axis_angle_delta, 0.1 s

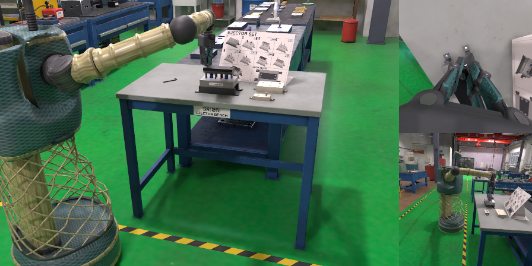R 837 -273 157, 1 6 -100, 98 -19 0, 18. Base. Camera -621 -1765 706, 62 66 -42, 72 -69 -3

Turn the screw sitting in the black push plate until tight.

position: 0.0 -0.1 0.0; rotation: 0.07 0.03 -1.00 0.5; gripper: 0.0
base: 0.0 0.0 0.0
